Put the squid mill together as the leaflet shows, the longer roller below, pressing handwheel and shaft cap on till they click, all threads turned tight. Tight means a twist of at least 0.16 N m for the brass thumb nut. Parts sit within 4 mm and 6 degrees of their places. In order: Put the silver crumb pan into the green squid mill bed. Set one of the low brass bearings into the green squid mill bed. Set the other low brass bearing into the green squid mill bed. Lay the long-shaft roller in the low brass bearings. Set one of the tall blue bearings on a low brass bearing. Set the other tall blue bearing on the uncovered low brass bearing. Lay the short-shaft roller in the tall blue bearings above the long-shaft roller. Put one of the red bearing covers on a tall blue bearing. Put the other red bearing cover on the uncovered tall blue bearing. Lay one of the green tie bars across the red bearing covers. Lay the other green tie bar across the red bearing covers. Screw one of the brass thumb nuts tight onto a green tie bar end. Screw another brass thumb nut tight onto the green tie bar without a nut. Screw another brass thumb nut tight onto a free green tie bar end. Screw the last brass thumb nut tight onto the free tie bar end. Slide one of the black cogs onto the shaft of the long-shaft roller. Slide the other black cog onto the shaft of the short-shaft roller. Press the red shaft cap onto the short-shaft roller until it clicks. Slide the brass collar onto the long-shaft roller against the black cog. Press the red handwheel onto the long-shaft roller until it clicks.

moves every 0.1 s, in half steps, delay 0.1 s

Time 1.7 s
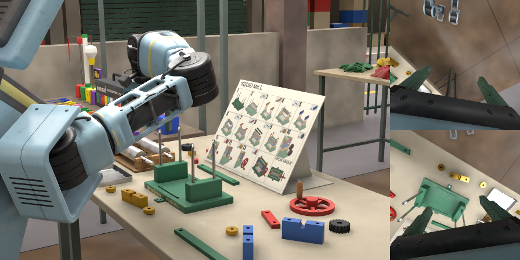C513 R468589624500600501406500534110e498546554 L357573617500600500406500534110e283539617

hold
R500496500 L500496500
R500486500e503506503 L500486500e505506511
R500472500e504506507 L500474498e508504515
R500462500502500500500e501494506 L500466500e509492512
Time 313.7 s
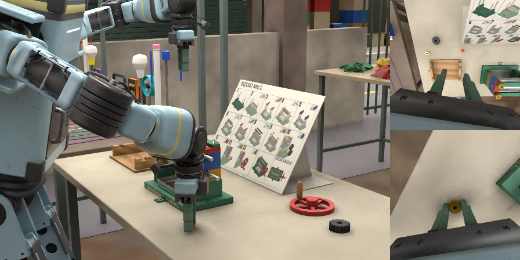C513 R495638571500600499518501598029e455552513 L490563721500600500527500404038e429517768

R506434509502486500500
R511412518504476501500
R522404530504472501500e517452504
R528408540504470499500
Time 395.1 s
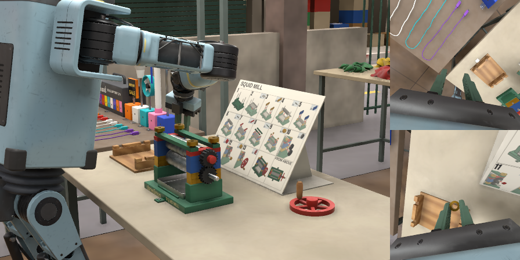C513 R490612717493595530582522447020e516546631 L406563772500600500585500448038e330517765

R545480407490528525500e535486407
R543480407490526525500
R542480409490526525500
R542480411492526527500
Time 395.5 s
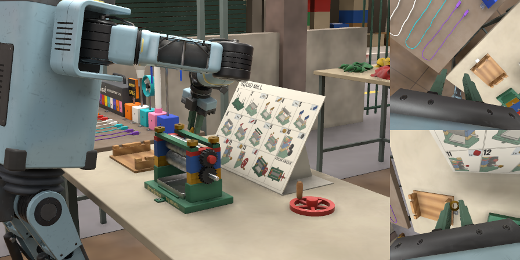C513 R500608697481595526564532430019e523543611 L407563772500600500585500448038e330517765

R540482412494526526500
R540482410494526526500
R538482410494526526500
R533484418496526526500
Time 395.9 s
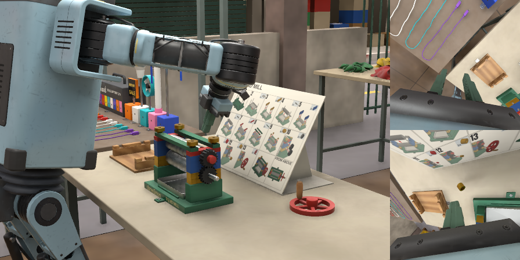C513 R508604677468591527542539418000e525542589 L407562772500600500585500448038e330517765

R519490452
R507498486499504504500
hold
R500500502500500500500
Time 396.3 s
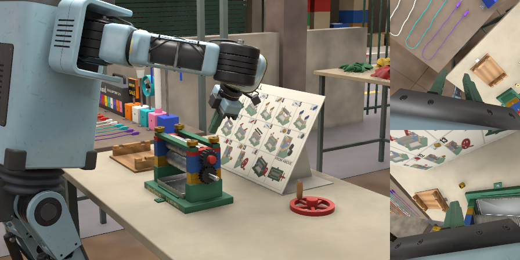C513 R512602669463588530530542414000e523541577 L406562771500600500585500448038e330517765

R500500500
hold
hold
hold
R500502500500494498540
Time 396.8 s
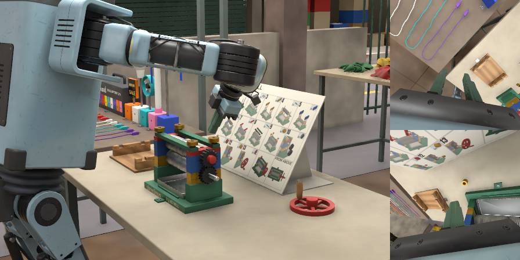C513 R512602669463588530530542414000e523541577 L406562771500600500585500448038e330517765

R500504500501488496540
R500508500501478494540
R498512499501470489529
R498514500503468487500
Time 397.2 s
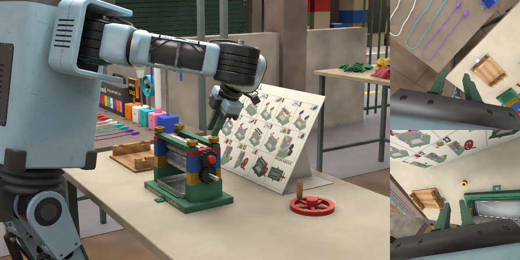C513 R512603669463589527539541418029e524542579 L406562772500600500585500448038e330517765

R500514500505466486500
R502514501507464488500
R502514501507466488500
R500514502507468488500
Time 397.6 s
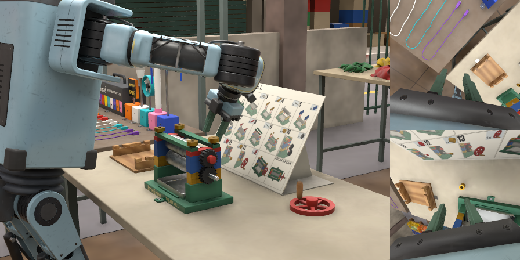C513 R512606669466592521563539432044e524543582 L406563772500600500585500448038e330517765

R498516500509466487500
R500516502511466487500
R500514502513468486500
R500514502513468486500
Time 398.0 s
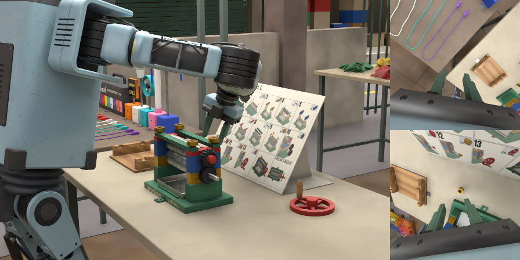C513 R512609669470593518581536453044e524544584 L406563772500600500585500448038e330517765

R500514502514468488500
R501514504516468488500
R501514504516468488500
R499514504516468490500e499500494
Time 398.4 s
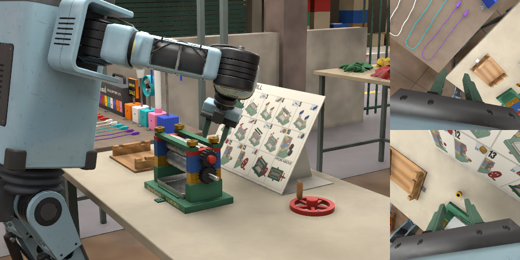C513 R512612670474594521593531478044e524545583 L406563772500600500585500448038e330517765

R497514505516468490500
R497514503518470489500
R497516503518470491500
R497514503518468491500
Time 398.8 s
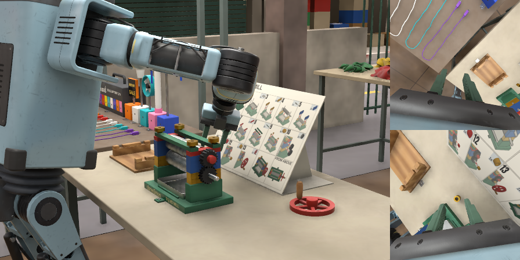C513 R512615671476593527597524505044e523546581 L406563772500600500585500448038e330517765

R495514503517468492500
R492514502517468492500
R490514502518468491500
R490514500519468493500
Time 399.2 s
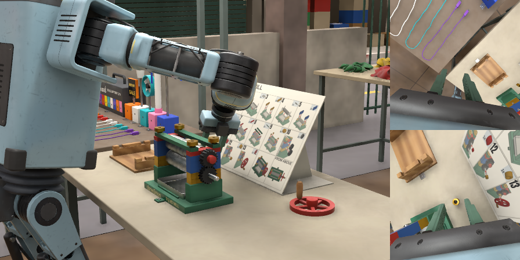C513 R511619671474591533594515531044e522548579 L406563772500600500585500448038e330517765

R488514501517468494500
R488514501515468494500
R488512501513470495500
R492510500511478495500
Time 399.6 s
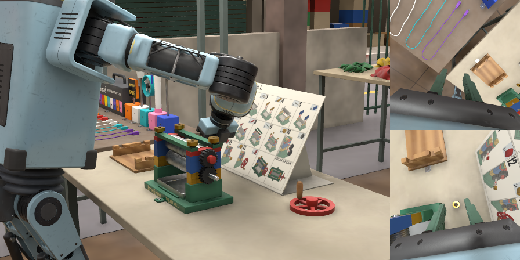C513 R508622671470588537584505554044e521551578 L406562772500600500585500448038e330517765

R494506501508486498500
R498504500502492500500
hold
hold
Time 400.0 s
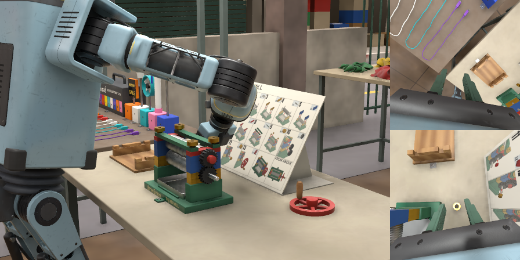C513 R507623671468587538577500564044e521552578 L406562772500600500585500448038e330517765

hold
R498514499
R498530499
R500544498e498514509
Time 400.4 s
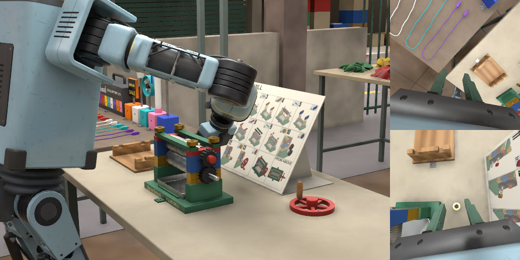C513 R507624671468587538576500565044e521552578 L406562772500600500585500448038e330517765

R502552500e499516511
R500548498
R500536498
R500518500
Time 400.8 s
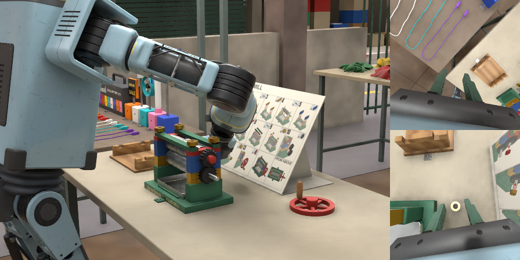C513 R506635671467587538576501565044e520556580 L407563772500600500585500448038e330517766

hold
R500500500
R500500500502500500460
R500500500502500500460
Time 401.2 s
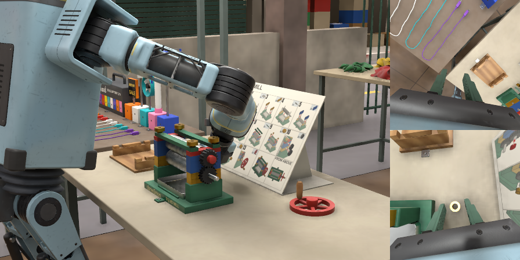C513 R506637671468587538576500565044e520557581 L406562772500600500585500448038e330517765

R500500500500500500463
hold
hold
hold
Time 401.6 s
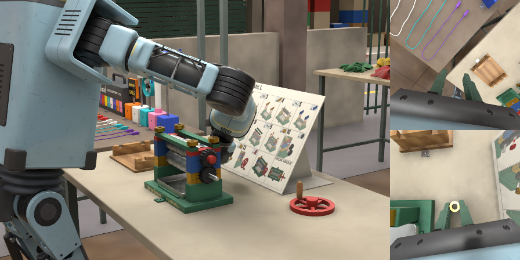C513 R507637671468587538576500565020e520557581 L406563772500600500585500448038e330517765

R500482500500502500500
R504464499498506500500
R519450495494516501500
R532444488491528504500
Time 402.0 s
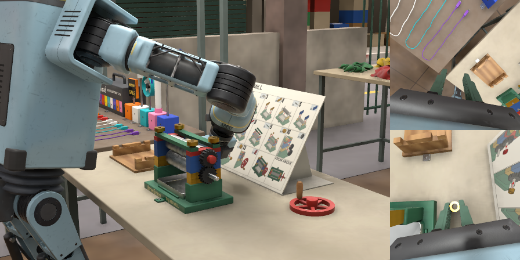C513 R507632671469587538579501562020e520556579 L406562772500600500585500448038e330517765

R543450473489534505500
R546464460487534505500
R543478450483532506500
R538484447483532506500
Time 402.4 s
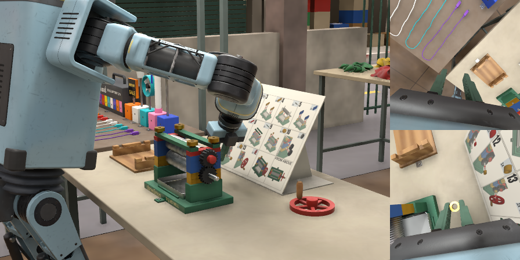C513 R516622664475589538591508540020e521549573 L406563772500600500585500448038e330517765

R534490446482532509500
R530494447482532509500
R528496448480532509500
R524498449480532509500
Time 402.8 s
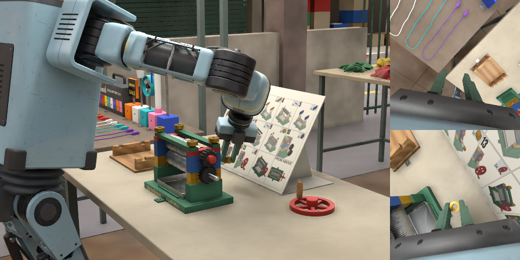C513 R523620653478593531597518515020e519545566 L406563772500600500585500448038e330517765

R521498450480530511500
R517500451480530511500
R515500451480530511500e497484486
R513500452481530513500
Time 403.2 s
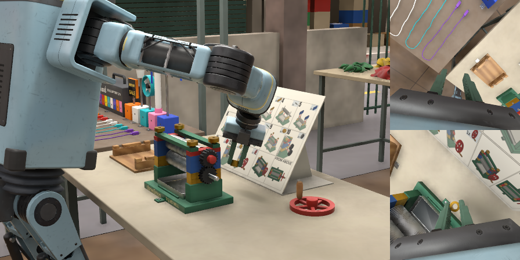C513 R528620642476595522596527489020e518543561 L406563772500600500585500448038e330517765

R511500454481528515500
R507502455481528515500
R507500455483530514500
R505500455483530516500
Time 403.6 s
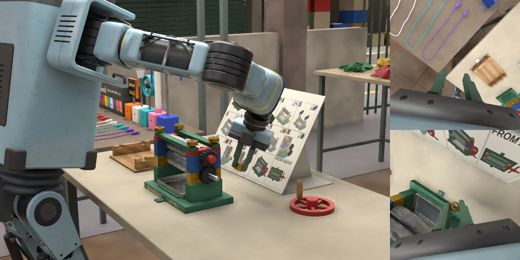C513 R530620631470594515587533464020e517541559 L407563772500600500585500448038e330517765

R504500458484530518500
R502500458484530518500
R503500460486530518500
R501500461488530517500
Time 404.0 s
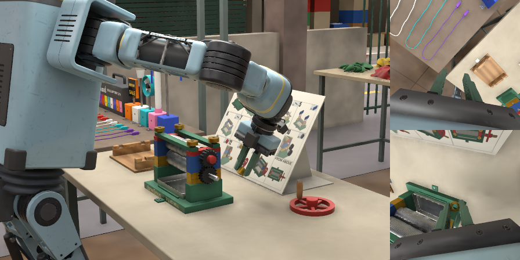C513 R531620622461591512571538441020e515540556 L407563772500600500585500448038e330517765

R499498461488530517500
R497498464488530519500
R496500466490530519500
R496500466492530518500
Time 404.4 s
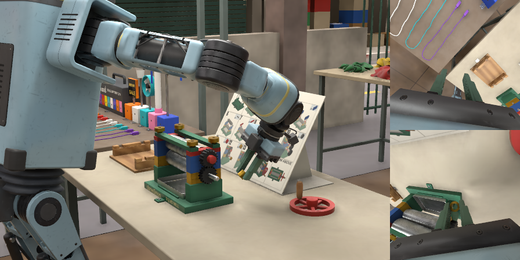C513 R530620614451586515550541424020e514539553 L406563772500600500585500448038e330517765

R494498467493532520500
R492498469495532520500
R492498469496532517500
R490498469497532519500
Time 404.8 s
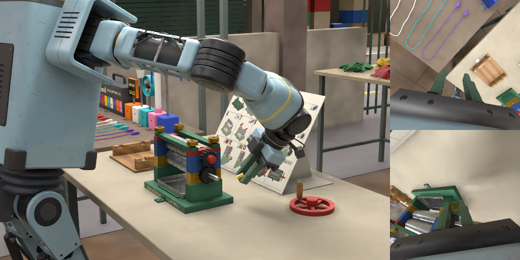C513 R529620607444579524524543413020e511538549 L407563772500600500585500448038e330517765

R491498471498534519500
R489498474500534518500
R489496474502534516500
R488496476502534516500
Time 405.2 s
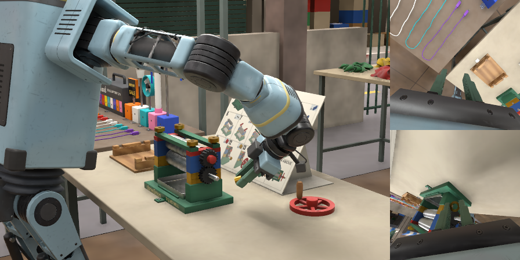C513 R527619601441571538495544410020e508537544 L407563772500600500585500448038e330517765

R486496477504534516500
R486496479506534515500
R485496481507534513500
R485496481509534512500
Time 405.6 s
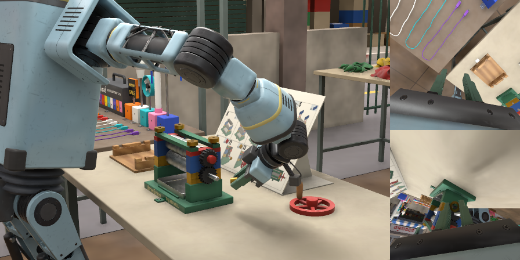C513 R524618596446563555467544417020e504533538 L406563772500600500585500448038e330517765

R485494481509536512500
R484494483511536510500
R484494485512534507500
R484494485512534507500e474484478
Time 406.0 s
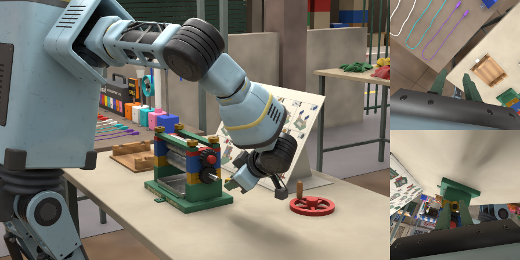C513 R520617592458554573443547432020e499529533 L407563772500600500585500448038e330517765

R486494485512534505500
R487492489513532503500
R487496491509524504500
R494498493506516501500
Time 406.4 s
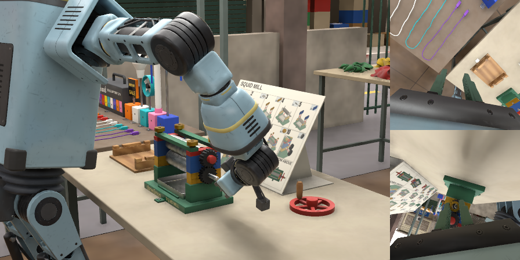C513 R517616589476546585427550453020e494525529 L406563772500600500585500448038e330517765

R499498496504508499500
hold
R500500500
hold
R499500502
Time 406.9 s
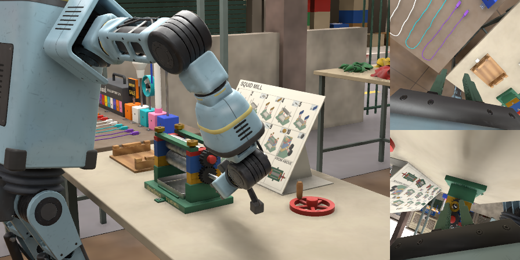C513 R517616588480544588425551458020e492524528 L407563772500600500585500448038e330517765

R495500514
R491502523
R488504526
R487502524
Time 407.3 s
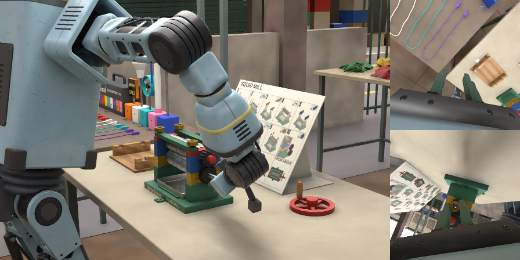C513 R516616592480544588425551458020e493524528 L406563772500600500585500448038e330517765

R489500521
R492500516
R494500510
hold
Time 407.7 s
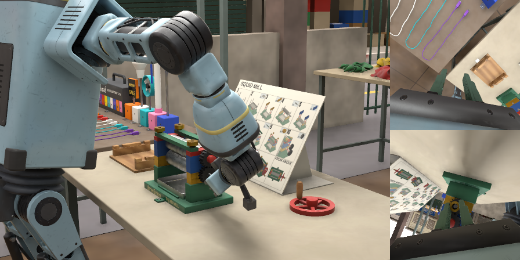C513 R513616596480544588425551458020e493525528 L406563772500600500585500448038e330517765

hold
hold
R494500510
R488500519
R487500524
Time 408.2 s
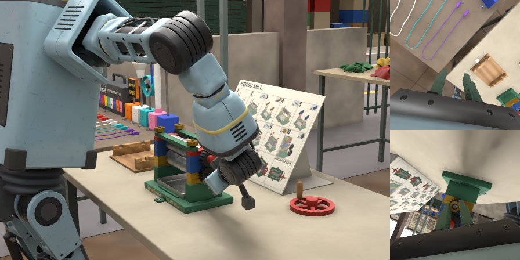C513 R512616597480544588425551458020e493525528 L407563772500600500585500448038e330517765

R489500521
R488500519
R491500515
hold
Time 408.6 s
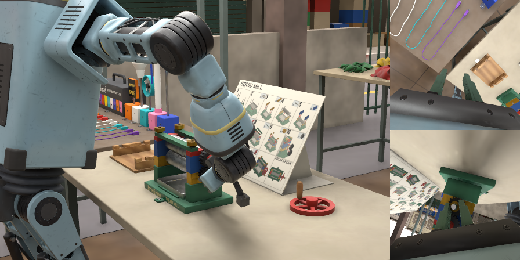C513 R510616602480544588425551458020e493525529 L406563772500600500585500448038e330517765

R499500502
hold
hold
R500500500500498502513
hold
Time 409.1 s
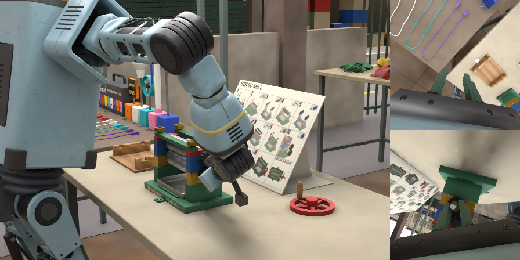C513 R509616602480544588425551458020e493525529 L406563772500600500585500448038e330517765

R502500500500500500500
hold
R501498498
R504496484
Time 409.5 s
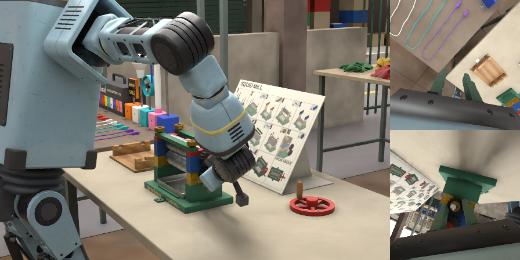C513 R510616602480544588425550457033e494525529 L406563772500600500585500448038e330517765

R511492470
R516490457498492499500
R521490450495484495500
R520492454490476492500
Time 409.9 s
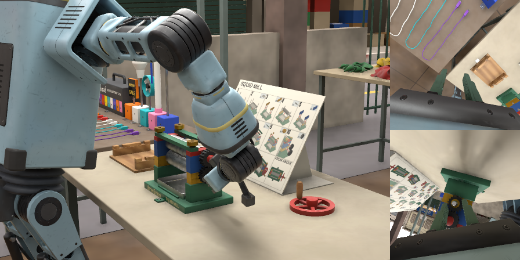C513 R512614595477545586427551454033e492524528 L406563772500600500585500448038e330517765

R518496465487470491517
R522498474486466487500
R525498477488466484500
R528498481490468484500
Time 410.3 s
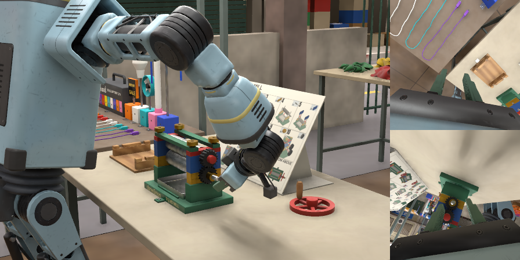C513 R517613588463555574445551434050e493523529 L406563772500600500585500448038e330517765

R531500484489470482500
R534502489489470480500
R535502491490470478500
R533502494490470478500
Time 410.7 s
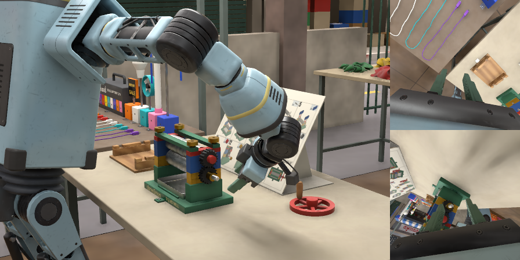C513 R524613584456567560469551420050e496524531 L406563772500600500585500448038e330517765

R534502498492472475500
R535502500494472475500
R537502499494472475500
R536504504494474475500
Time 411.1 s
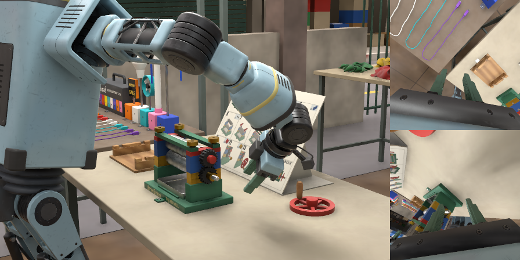C513 R532614583457578546496549413050e498526533 L406563772500600500585500448038e330517765

R536504505496474474500
R536504505496474474500
R536504505497474472500
R535504508499474471500
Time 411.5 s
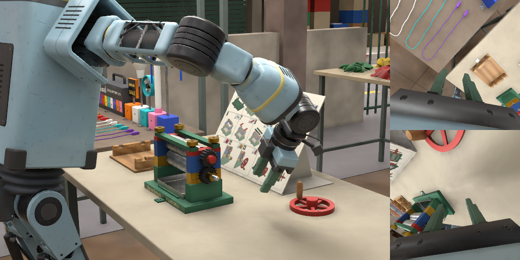C513 R540614584466587535523544413050e500527534 L407563772500600500585500448038e330517765

R535504510499474471500
R536504512500474473500
R536504512502474473500
R534504514503474472500
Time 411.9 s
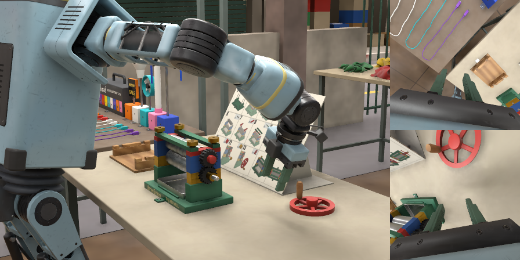C513 R547615587478593529548536420050e501528536 L406563772500600500585500448038e330517765

R534502514504474474500
R535502516504472474500
R535502516504472474500
R533502517506472476500
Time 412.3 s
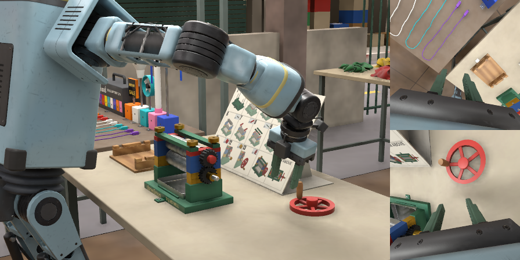C513 R555616590491595528570526434050e502529537 L406563772500600500585500448038e330517765

R533502517508472475500
R531502519509472477500
R532500521509472479500
R532500521511470479500
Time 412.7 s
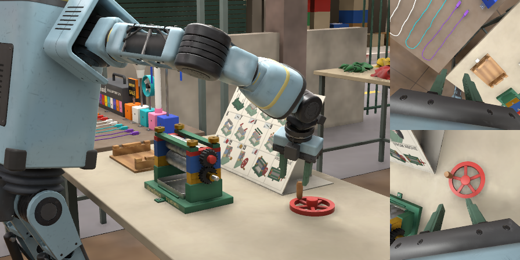C513 R562616594501594533586516452050e504530538 L406563772500600500585500448038e330517765

R532500521512470481500
R530500521510468483500
R530498521513468485500
R528498522513468486500
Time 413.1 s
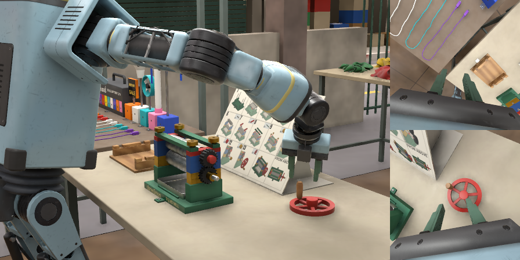C513 R569616599505591541597506475050e506533541 L406563772500600500585500448038e330517765

R526498520512470489500
R520498514508476492500
R514500507507484494500
R505500505
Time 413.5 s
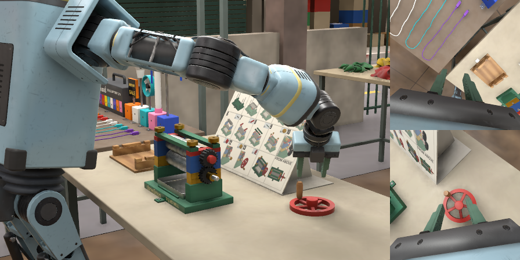C513 R574615602502587549600500495050e509537545 L407563772500600500585500448038e330517765

hold
R500498500500500500500
R500500500
R500502500
R500512500500498500500
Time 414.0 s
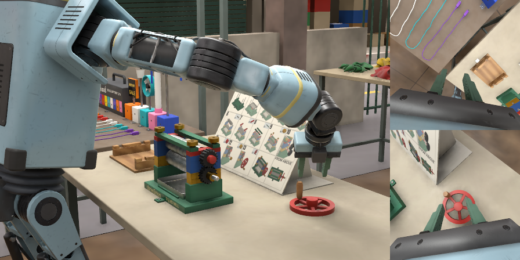C513 R575615603502587550600500497050e509537546 L406563772500600500585500448038e330517765

R501526498500496500500e509510512
R501546498500494502500e514516523
R503558497500492502500
R501556498500494500500
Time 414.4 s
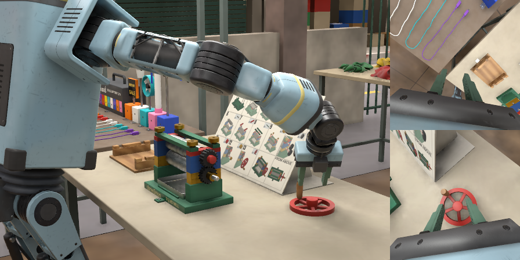C513 R575623602499586550600500500050e511540548 L406563772500600500585500448038e330517765

R499554496
R500540498
R500530500
R500516500
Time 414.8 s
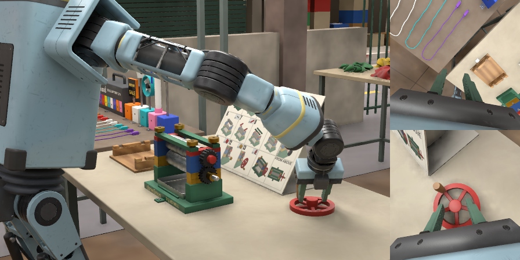C513 R575633602498586550600500502050e513546553 L406563772500600500585500448038e330517765

R500506500
hold
R500500500498500500460
R500500500498500500460
R500500500500500500460
